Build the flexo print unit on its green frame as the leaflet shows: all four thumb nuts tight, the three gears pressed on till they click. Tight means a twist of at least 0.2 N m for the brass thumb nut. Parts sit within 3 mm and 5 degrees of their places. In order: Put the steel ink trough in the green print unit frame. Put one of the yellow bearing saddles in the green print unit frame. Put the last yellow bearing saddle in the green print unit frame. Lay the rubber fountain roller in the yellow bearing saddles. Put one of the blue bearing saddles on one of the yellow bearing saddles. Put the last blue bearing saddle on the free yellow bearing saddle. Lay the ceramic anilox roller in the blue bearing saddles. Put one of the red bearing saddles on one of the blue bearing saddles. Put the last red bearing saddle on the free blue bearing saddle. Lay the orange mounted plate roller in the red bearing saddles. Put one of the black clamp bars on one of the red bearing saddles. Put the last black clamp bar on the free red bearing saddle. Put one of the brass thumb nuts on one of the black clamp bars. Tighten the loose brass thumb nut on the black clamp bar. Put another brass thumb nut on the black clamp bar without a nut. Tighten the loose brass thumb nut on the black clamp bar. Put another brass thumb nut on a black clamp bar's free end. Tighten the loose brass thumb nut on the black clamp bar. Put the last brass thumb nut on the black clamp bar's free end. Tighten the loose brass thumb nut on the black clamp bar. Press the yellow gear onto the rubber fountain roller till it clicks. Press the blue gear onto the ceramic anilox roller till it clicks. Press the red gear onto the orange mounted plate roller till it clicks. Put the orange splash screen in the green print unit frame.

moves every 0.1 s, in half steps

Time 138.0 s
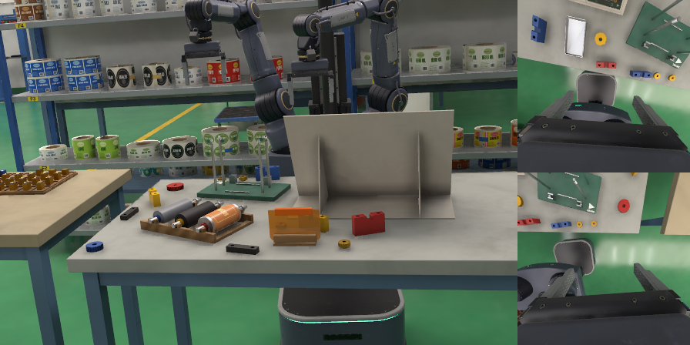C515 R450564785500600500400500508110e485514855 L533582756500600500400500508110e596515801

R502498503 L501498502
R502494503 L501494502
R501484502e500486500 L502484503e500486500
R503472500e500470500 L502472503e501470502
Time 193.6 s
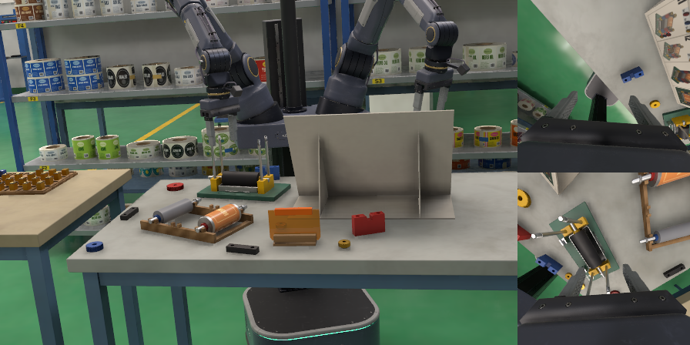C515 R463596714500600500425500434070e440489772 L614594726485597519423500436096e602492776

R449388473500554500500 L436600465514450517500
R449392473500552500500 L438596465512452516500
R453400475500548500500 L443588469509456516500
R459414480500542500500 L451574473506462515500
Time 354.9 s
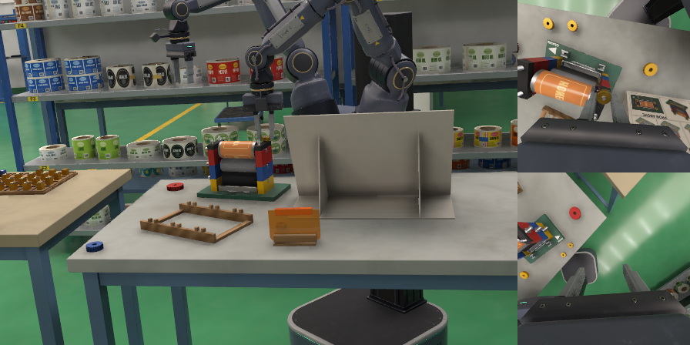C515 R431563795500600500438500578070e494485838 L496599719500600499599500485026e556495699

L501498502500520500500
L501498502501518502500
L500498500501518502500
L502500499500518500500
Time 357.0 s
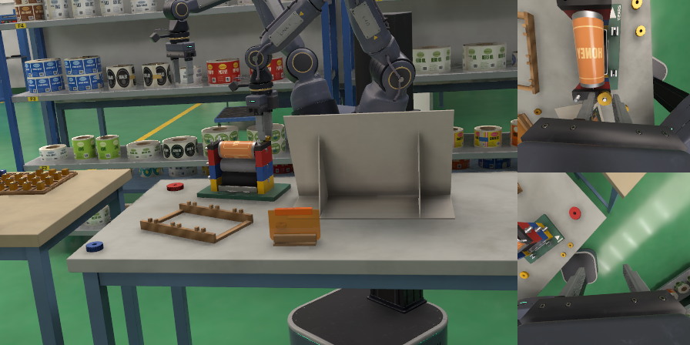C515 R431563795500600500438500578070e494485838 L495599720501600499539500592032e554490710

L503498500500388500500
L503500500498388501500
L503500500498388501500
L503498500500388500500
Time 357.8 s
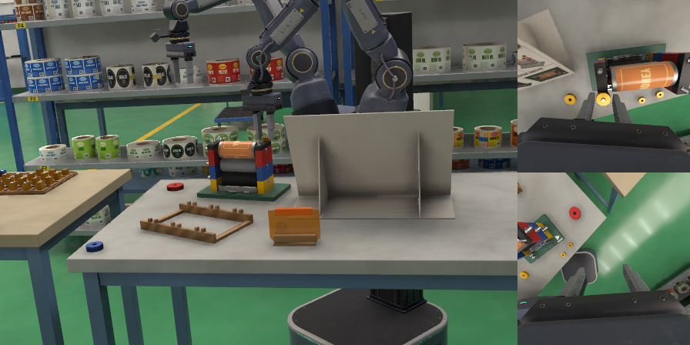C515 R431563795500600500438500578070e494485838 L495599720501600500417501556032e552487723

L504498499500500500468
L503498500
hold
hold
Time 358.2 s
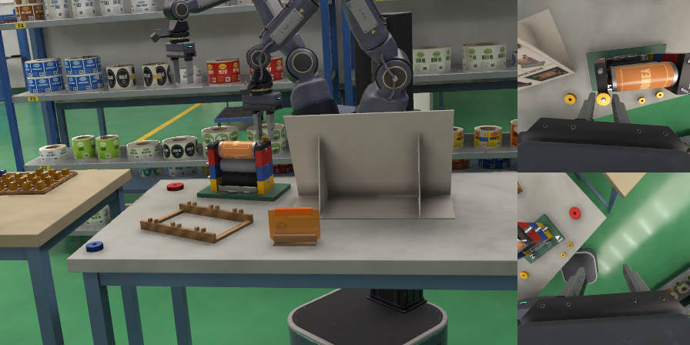C515 R431563795500600500438500578070e494485838 L495599720501600500417501556026e552487723

hold
hold
L503500500500504500500
L503500500500536500500
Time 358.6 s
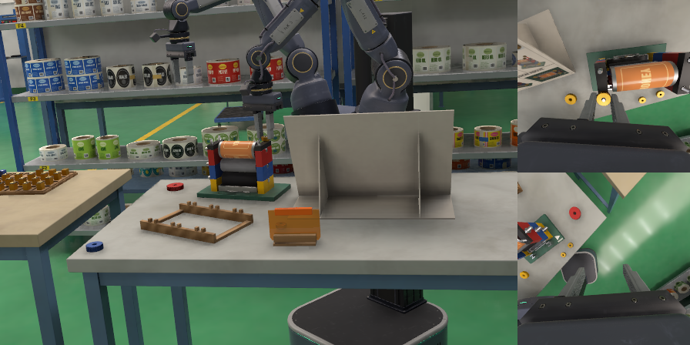C515 R431563795500600500438500578070e494485838 L495599720501600500419501559026e552487723

L503500500501578502500
L502500499501602502500
L502500499500608500500
L503498498500606500500
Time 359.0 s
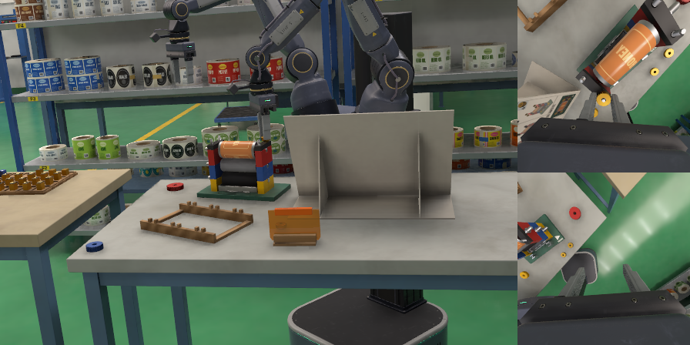C515 R431563795500600500438500578070e494485838 L495599720501600500481501598027e553488716

L503498498500608500500
L503500498500608500500
L503500498500608500500
L502500496500608500500
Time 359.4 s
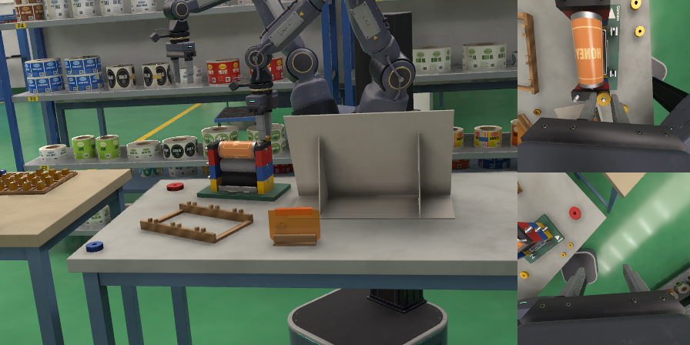C515 R431563795500600500438500578070e494485838 L495599720501600500557500582027e554490709

L502500496498606501500
L502500496498608501500
L502500496500606500500
L500500497500592500500
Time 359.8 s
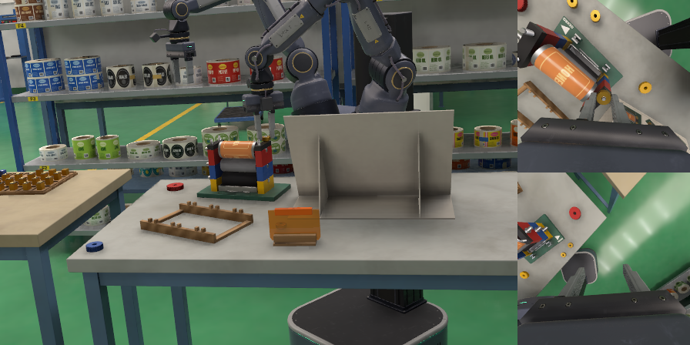C515 R431563795500600500438500578070e494485838 L496599720500600499598500519027e556493702

L499500498498570501500
L500498500500556503500
L500498500501554502500
L500498500500556500500
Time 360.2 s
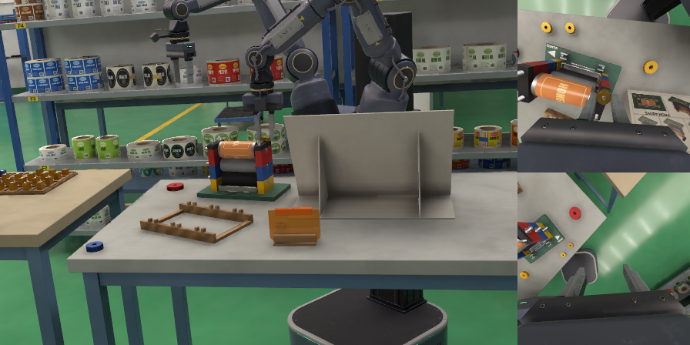C515 R431563795500600500438500578070e494485838 L495599719500600499597500476027e556495698

L501500502500552500500
L501500502500536500500
hold
hold
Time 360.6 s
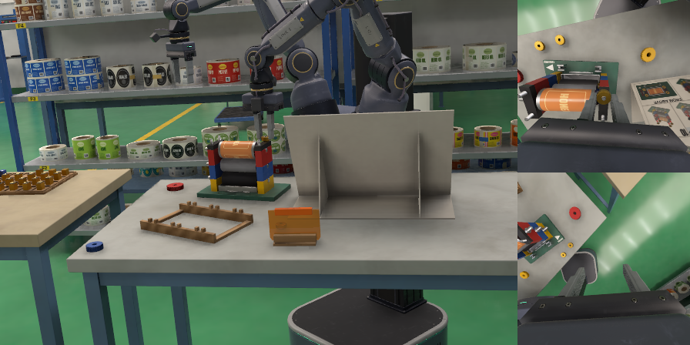C515 R431563795500600500438500578070e494485838 L495599719500600499590500456026e556497696

L503500500501500502514
L503500500501500502506
hold
hold
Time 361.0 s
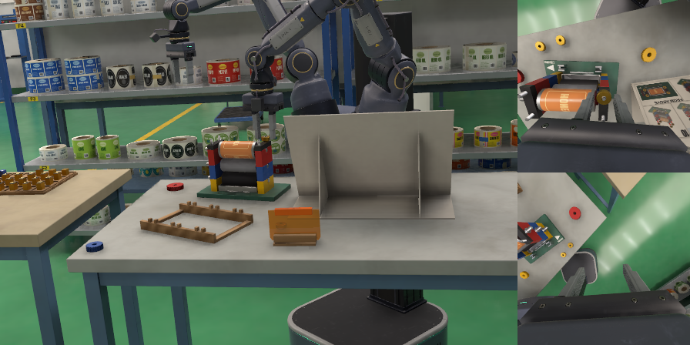C515 R431563795500600500438500578070e494485838 L495600720499600500590501456031e556497696

L503498500
hold
L502498499500498500500
L502498499500466500500
L503498500500426500500
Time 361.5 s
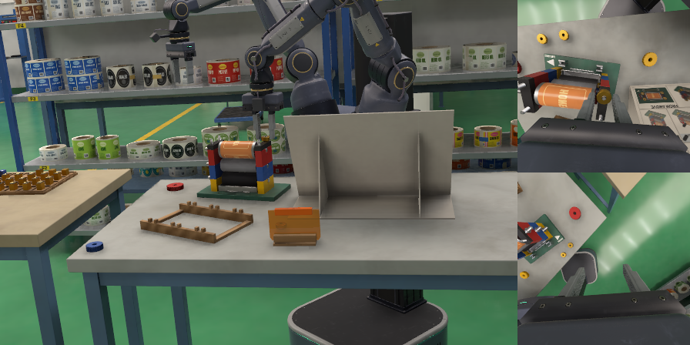C515 R431563795500600500438500578070e494485838 L495599719499600500596501472032e556496697

L503498500498406501500
L503498500498402501500
L503498500500402500500
L503498500500398500500
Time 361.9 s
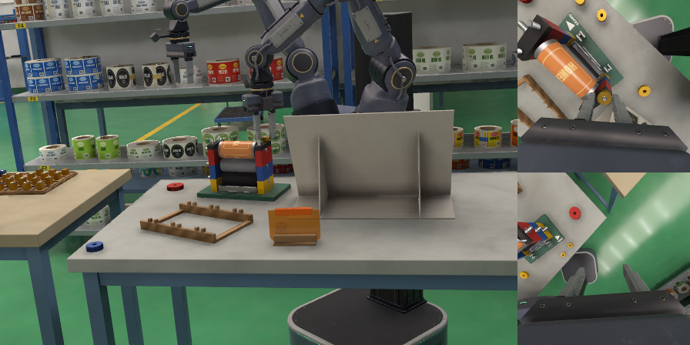C515 R431563795500600500438500578070e494485838 L495599719500600499590501544032e556493703

L503498500500400500500
L503498500500398500500
L503500500500398500500
L503500500500400500500
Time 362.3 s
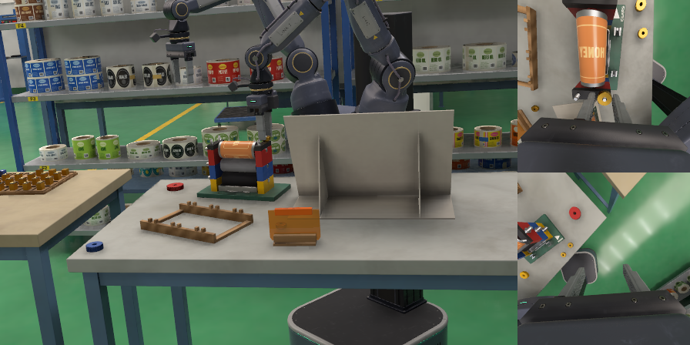C515 R431563795500600500438500578070e494485838 L495599720501600499536500593032e554490709

L503498500500400500500
L503498500500400500500
L503498500498400501500
L503500500498400501500
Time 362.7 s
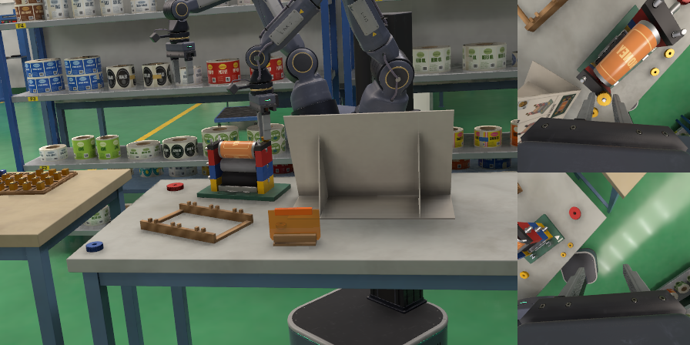C515 R431563795500600500438500578070e494485838 L495599720501600499461501592032e553488716

L503500500500402500500
L504500499500404500500
L503498500500434500500
L503498500500474500500
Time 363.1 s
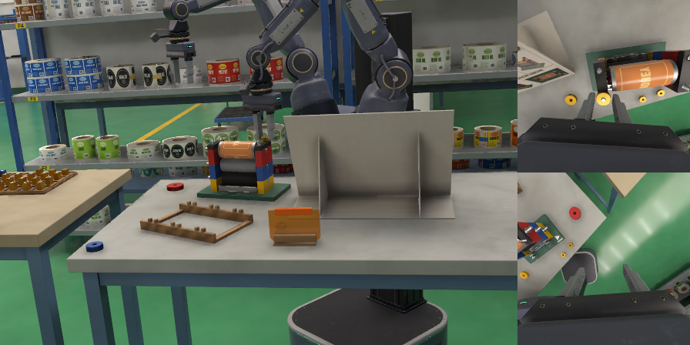C515 R431563795500600500438500578070e494485838 L495599720501600500418501557032e552487722

hold
L504500499501500502468
hold
L503498500
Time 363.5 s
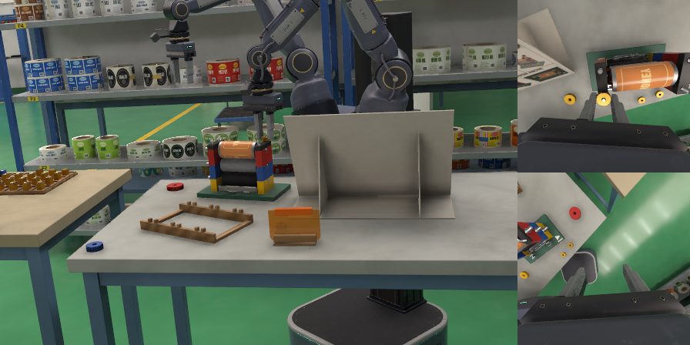C515 R431563795500600500438500578070e494485838 L495599720501600501417500556026e553487722

hold
L502498499500504500500
L502498499500536500500
L502498499500578500500
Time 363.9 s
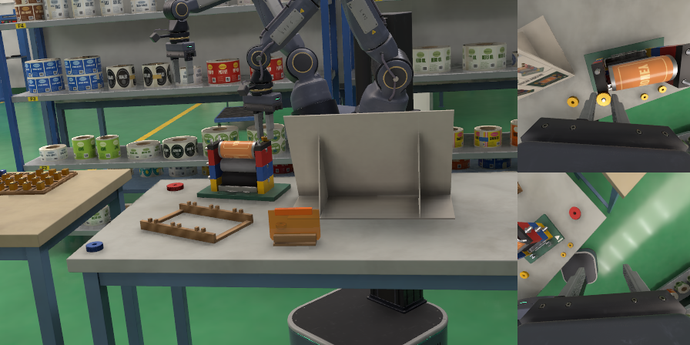C515 R431563795500600500438500578070e494485838 L495599720501600500429500570027e553487721

L503498500500604500500
L504498499500608500500
L504500499500610500500
L503500498500608500500
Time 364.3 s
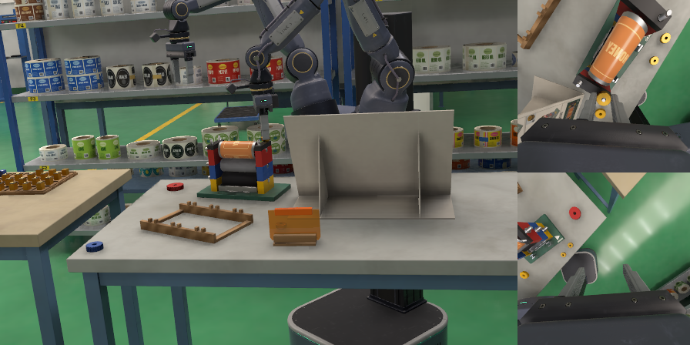C515 R431563795500600500438500578070e494485838 L495599720501600500501500600026e554489714

L503500498500606500500
L503500498500608500500
L502500496498608501500
L502500496498606501500
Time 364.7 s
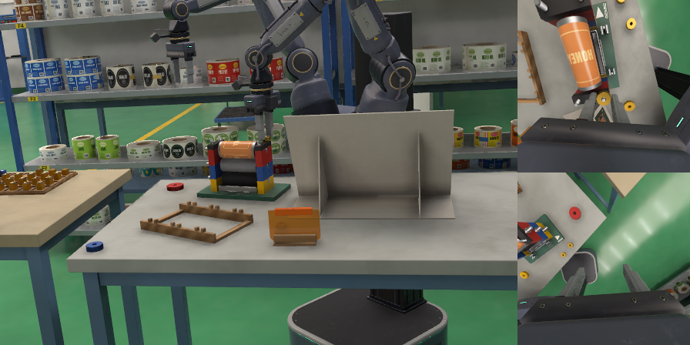C515 R431563795500600500438500578070e494485838 L496599720500600499572500569027e555491707

L500500497500610500500
L500500497500606500500
L499500498501590502500
L499498498501568502500
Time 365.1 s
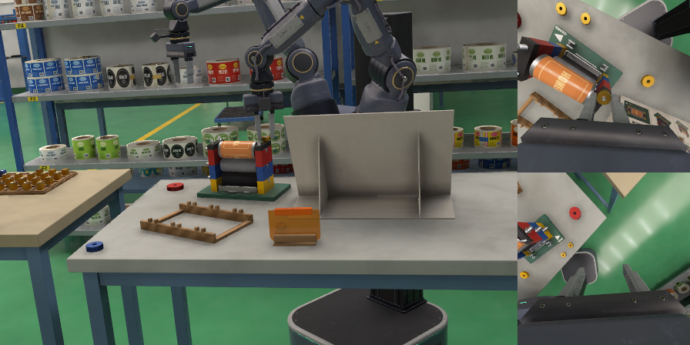C515 R431563795500600500438500578070e494485838 L496599720500600500600500505026e556494700

L500498500498556501500
L500498500498554501500
L501498502501554502500
L500500500501552502500
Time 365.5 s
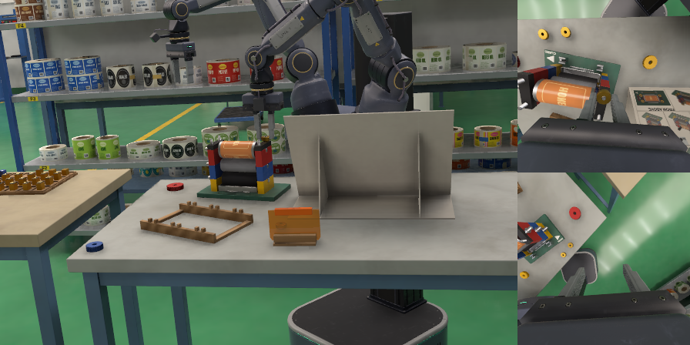C515 R431563795500600500438500578070e494485838 L495599719499600499594501466027e556496697

L501500502500538500500
hold
hold
L503500500501500502515
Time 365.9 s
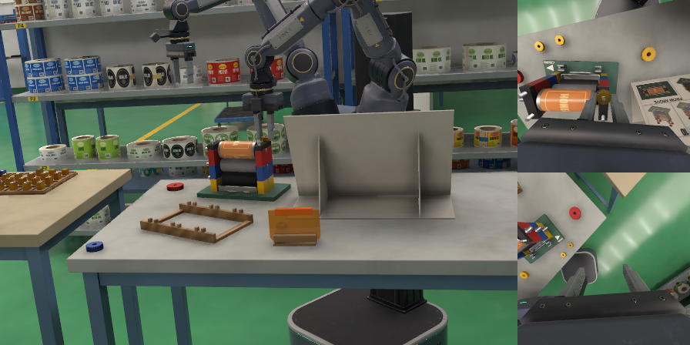C515 R431563795500600500438500578070e494485838 L495599719499600499589500455026e556497696

L503500500501500502506
hold
hold
hold
